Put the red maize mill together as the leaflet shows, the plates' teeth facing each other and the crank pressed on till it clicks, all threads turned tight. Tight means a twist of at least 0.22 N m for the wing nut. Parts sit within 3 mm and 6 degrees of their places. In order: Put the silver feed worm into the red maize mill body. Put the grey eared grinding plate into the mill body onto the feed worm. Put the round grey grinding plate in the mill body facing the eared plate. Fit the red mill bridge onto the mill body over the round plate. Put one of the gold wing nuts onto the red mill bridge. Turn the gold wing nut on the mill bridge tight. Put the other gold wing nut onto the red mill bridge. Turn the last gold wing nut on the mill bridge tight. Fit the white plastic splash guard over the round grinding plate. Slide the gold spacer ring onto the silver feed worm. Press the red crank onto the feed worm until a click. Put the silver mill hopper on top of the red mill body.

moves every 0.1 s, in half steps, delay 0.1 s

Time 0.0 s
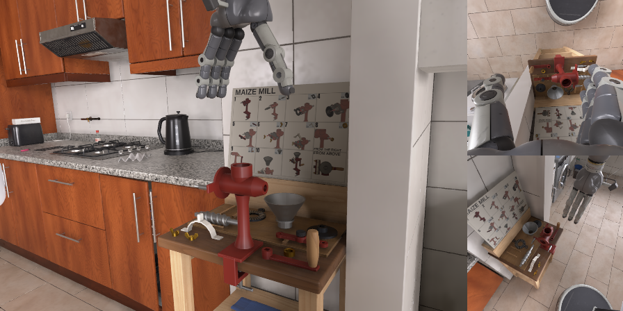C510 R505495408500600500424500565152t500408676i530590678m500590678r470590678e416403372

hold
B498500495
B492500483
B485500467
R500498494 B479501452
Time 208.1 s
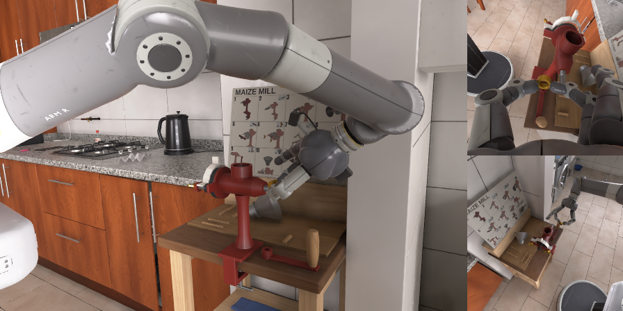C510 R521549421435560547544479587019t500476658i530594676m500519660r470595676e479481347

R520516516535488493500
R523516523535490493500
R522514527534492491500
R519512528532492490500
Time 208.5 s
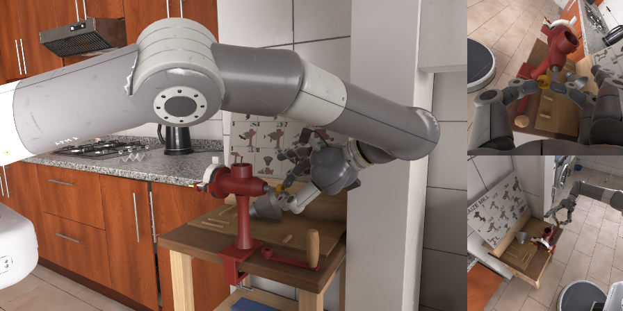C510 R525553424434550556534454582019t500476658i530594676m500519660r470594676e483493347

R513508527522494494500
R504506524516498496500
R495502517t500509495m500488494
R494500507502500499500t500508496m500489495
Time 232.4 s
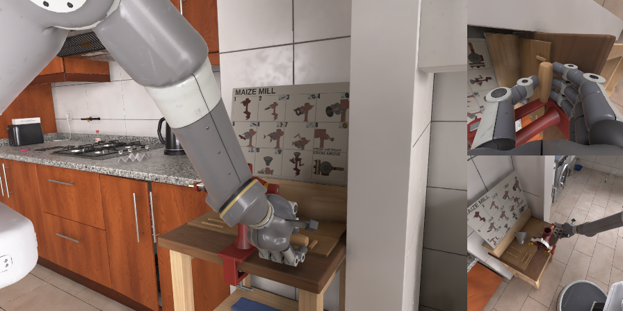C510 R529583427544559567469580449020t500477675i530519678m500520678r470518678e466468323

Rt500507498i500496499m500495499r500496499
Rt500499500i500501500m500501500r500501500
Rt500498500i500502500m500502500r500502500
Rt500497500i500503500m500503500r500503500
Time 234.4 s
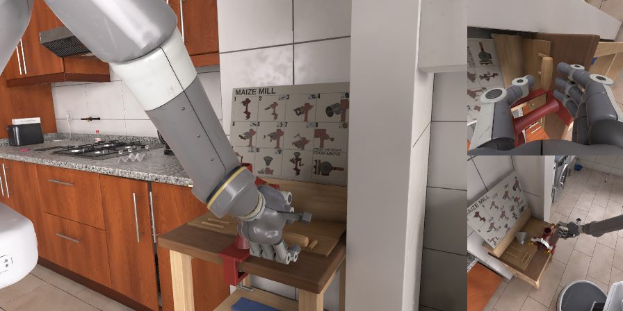C510 R525576420544559567468581450040t500467676i530531678m500530679r470530679e458463316

R543426493500504523500i500495500
R548418499501506527500t500503499i500498499m500497499r500498499
R545416508502506532500t500509497i500495498m500495498r500495498e505534474
R540418521501506534500t500501500i500499500m500500499r500499500e522540489
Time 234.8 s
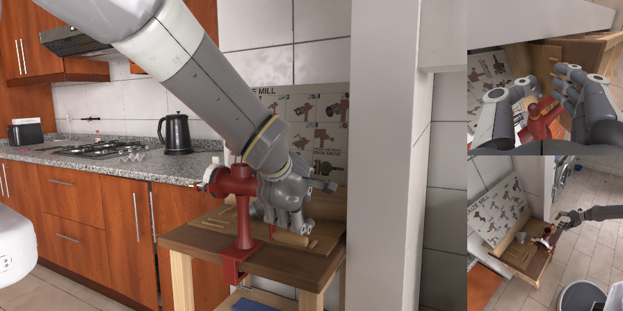C510 R534559420534567566452573452029t500472675i530525678m500524678r470525678e454465308

R535428532499506533500t500500501m500501500e534534513
R525440544497508534500r500502501e542526535
R515454558497508534500e548524551
R507466566495510534500e550524560
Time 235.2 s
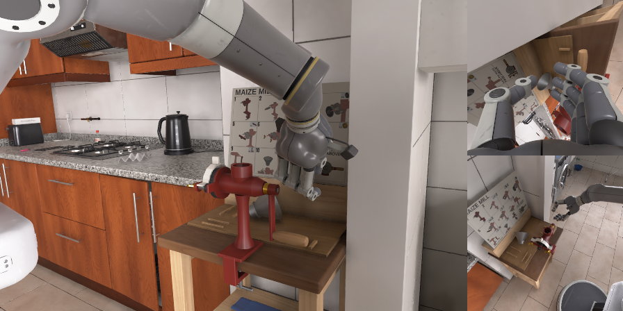C510 R540544427519575564432557454027t500474676i530525678m500524678r470524678e461472310

R499480572493510533500e550524568
R491490576493510531500e550528574
R485500583491510531500e549540576
R480508586491510531500e548550580
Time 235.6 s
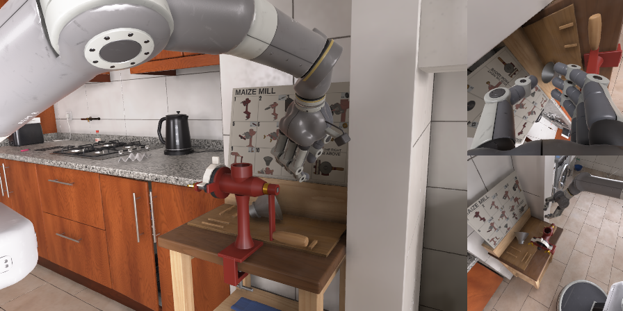C510 R539540443504580559416535458028t500473676i530525678m500524678r470524678e472478325

R476520585490512530500e545558583
R473528582490512530500e540560588
R472534579488512530500e531560590
R471540575486512529500e526564594
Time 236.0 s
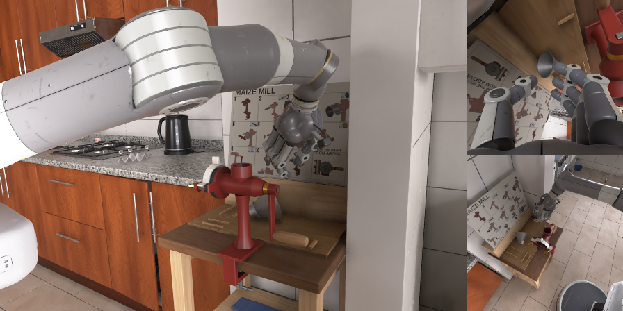C510 R534544459490584554408514463028t500473676i530525678m500524678r470524678e482490343

R471544569486512529500e518564592
R470548562486512527500e509560586
R473548553485512525500e501554579
R476546543485512523500e495544569
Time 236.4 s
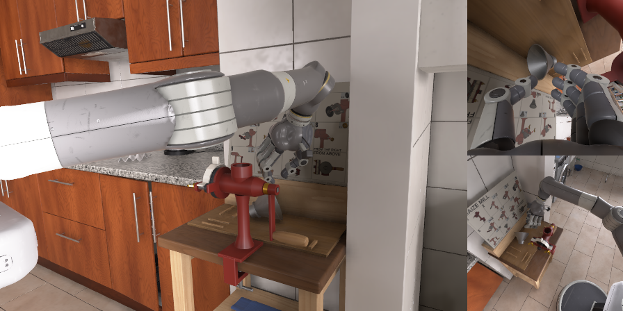C510 R528554475475585546405488471028t500473676i530525678m500524678r470524678e486504364

R479540531489508516500e497536555
R484532520493504510500e495532534
R491518510
R496510505
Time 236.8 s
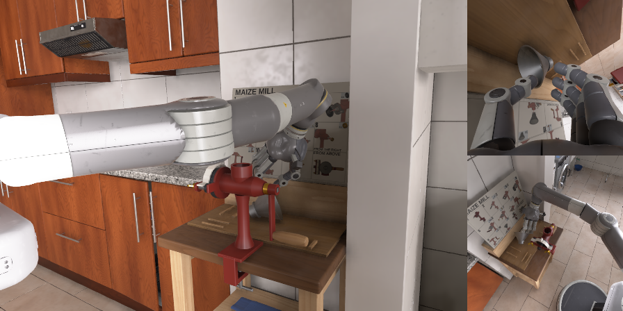C510 R523563482466585541406473479028t500473676i530525678m500524678r470524678e486513376

hold
R500502500
hold
hold
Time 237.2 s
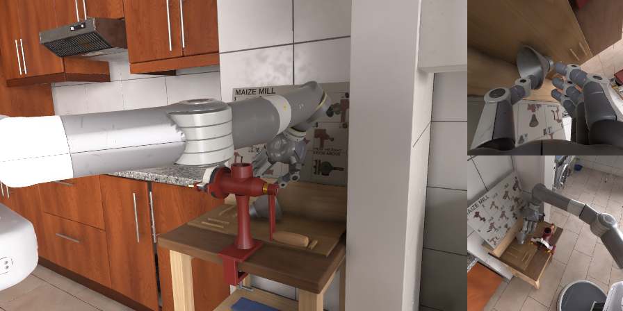C510 R522564483466585540406473479028t500473676i530525678m500524678r470524678e485514377

R497508503t500501500r500499500
R493516509i500499500m500499500
R490524512
R490526512
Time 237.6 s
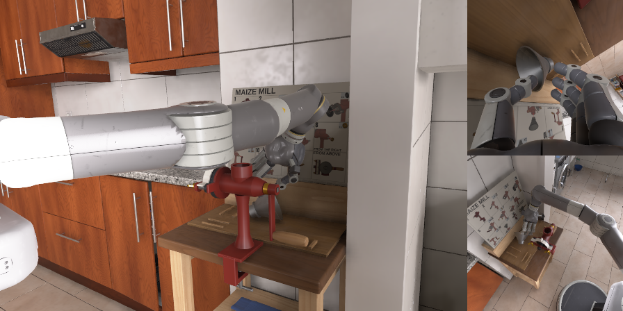C510 R522567484466585540406473479027t500474676i530524678m500524678r470524678e485515377

R490522512
R492516508
R495510505
R497506503
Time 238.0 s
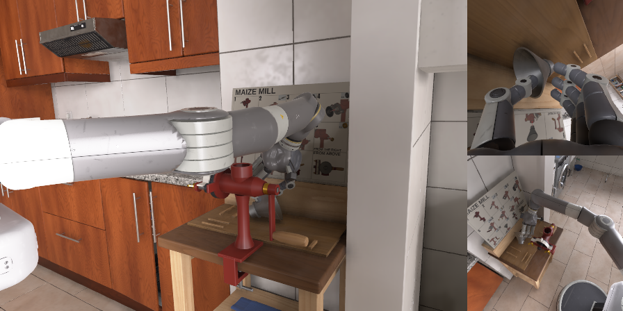C510 R520571486466585540406473479026t500474676i530524678m500523678r470524678e485517378

hold
hold
Rt500504500i500496500m500497500r500495500
Rt500505500i500495500m500496500
Rt500505500i500495500m500496500r500495500
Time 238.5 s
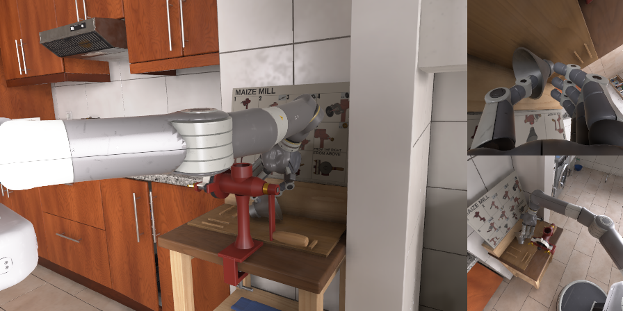C510 R520572486466585540406473479026t500474676i530524678m500523678r470524678e485517378

Rt500505500i500495500m500496500r500494500
Rt500505500i500495500m500496500r500495500
Rt500505500i500495500m500496500r500494500
Rt500505500i500495500m500496500r500494500
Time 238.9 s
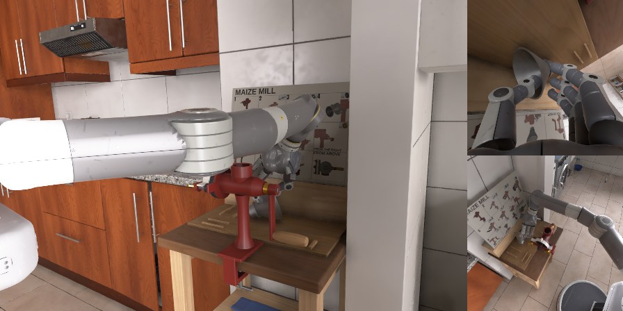C510 R520572486466585540406473479015t500480676i530517678m500518678r470516678e485517378

Rt500505500i500495500m500496500r500494500
Rt500505500i500495500m500496500r500494500
Rt500505500i500495500m500496500r500495500
Rt500501500i500495500m500496500
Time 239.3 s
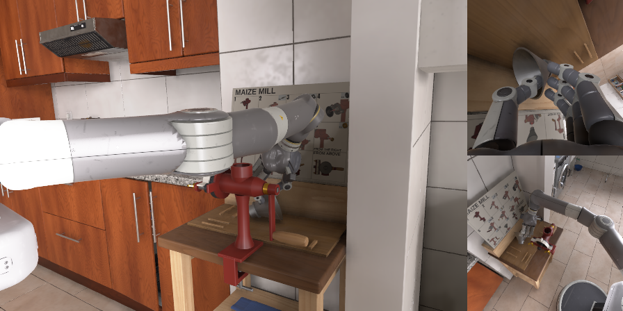C510 R520572486466585540406473479006t500485676i530512678m500514678r470510678e485517378

Rt500499500m500495500
Rt500510495i500495498m500495498r500494497
Rt500522489i500491495m500490495r500489494
Rt500531482i500487492m500486492r500485492
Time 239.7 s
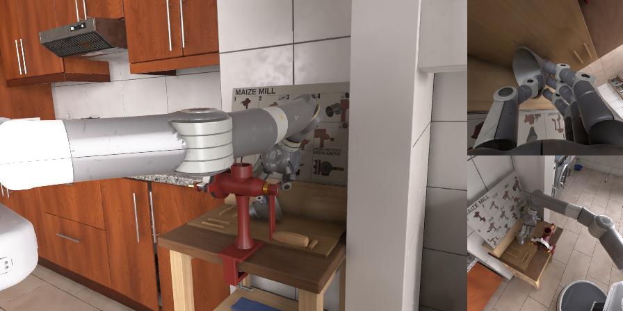C510 R520572486466585540406473479000t500488675i530506678m500511678r470504677e485517378

Rt500528484m500485493
R499494498i500487494m500484493
R499488498t500526485
R497480495
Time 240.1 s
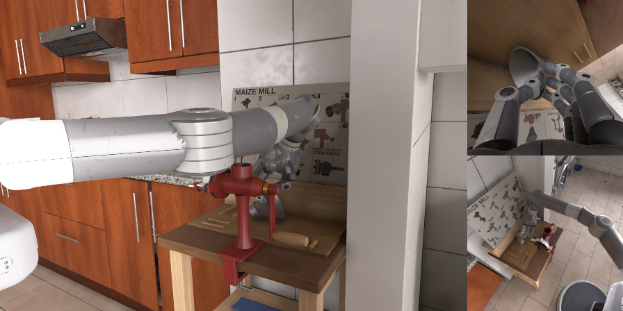C510 R519571486466585540406473479000t500491674i530505676m500511677r470503676e485517378

R494472492i500488495m500484493
R493470490
R495470488e501492482
R496476493
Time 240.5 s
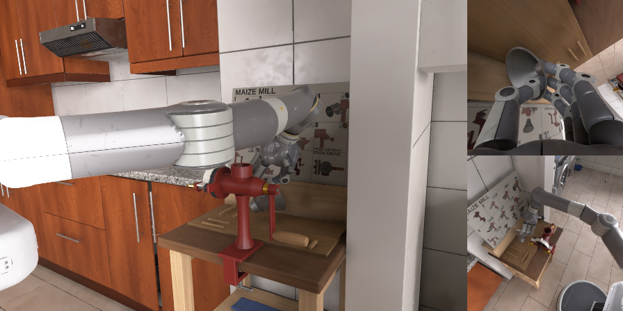C510 R518566485467585540406473479000t500491674i530505676m500511677r470503676e486514375

R497484495
hold
hold
hold
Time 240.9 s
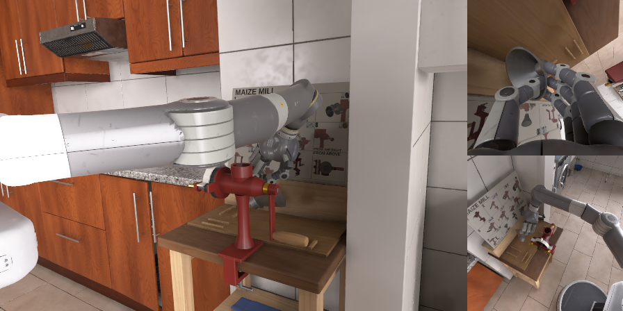C510 R518563483466585540406473479000t500491674i530505676m500511677r470503676e486513374

R495472488500502492500
R490442476497502482500
R482418466494502476500
R479412465493502473500t500525486m500483492e494428448
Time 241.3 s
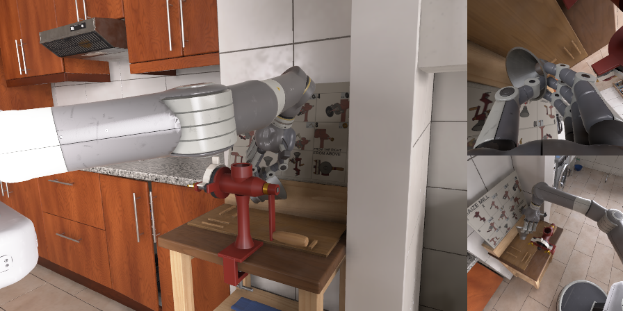C510 R517555480475588539404481481000t500491674i530505676m500511677r470503676e486508369

R477410464492502471500e487424451
R473410463492502471500e481416457
R466412464490502470500e473412461
R463416463490504468500e468412464
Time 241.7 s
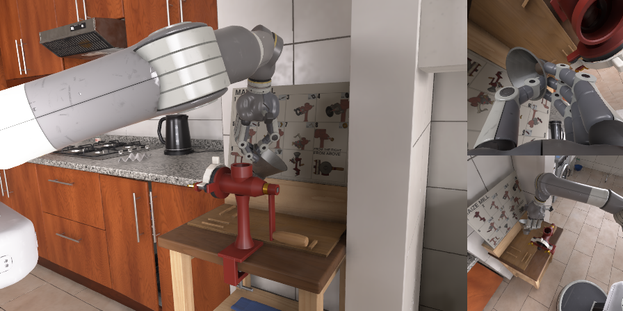C510 R512538473494594535401500483000t500491674i530505676m500511677r470503676e483491357

R461424462490504468500e462414465
R459432460488502470500e456414471
R457444459486502469500e453420475
R454454456486502467500e451424474
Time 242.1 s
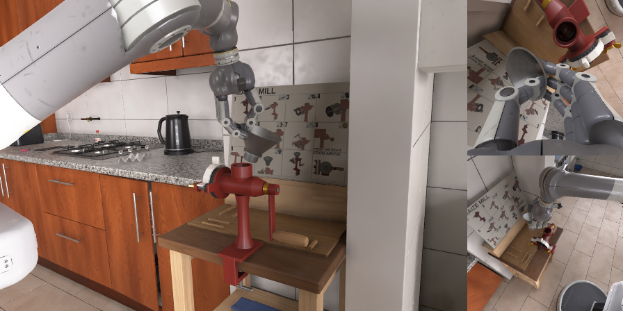C510 R503519463521594526404525485000t500491674i530505676m500511677r470503676e475471349

R452470447488504470500e448432469
R454486442487504472500e447440467
R460504443487502473500e454452471
R466516449489502478500e463464475
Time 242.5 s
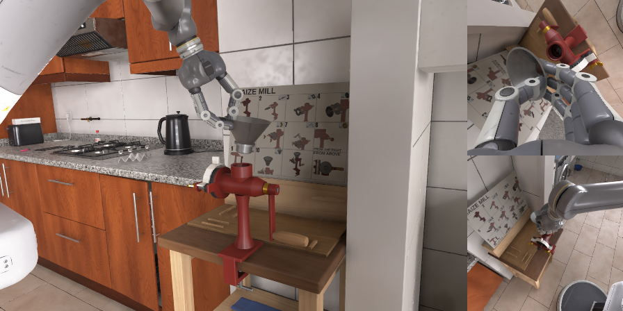C510 R493514451543589516413546484000t500491674i530505676m500511677r470503676e464456342

R477524464492502485500e477480485
R487524478496502493500
R496518491
R501510498498500499500
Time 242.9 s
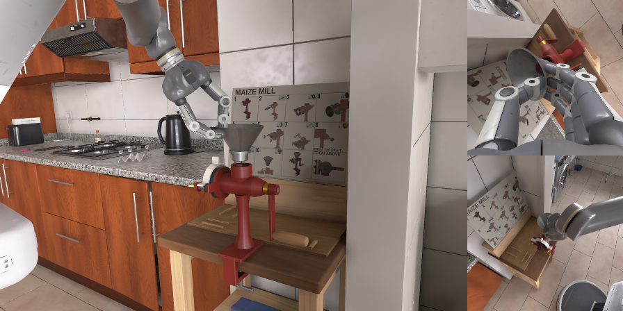C510 R489519444552585512417553483000t500491674i530505676m500511677r470503676e458452337

hold
Ri500489495m500482491
hold
hold
R498500499501500496500
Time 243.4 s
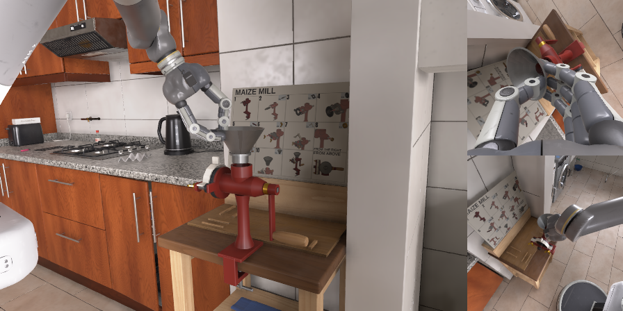C510 R489520444552585511417553482000t500491674i530505676m500511677r470503676e458452338

R498504499502498494500
R499510498
R501516498501498496500
R500520500
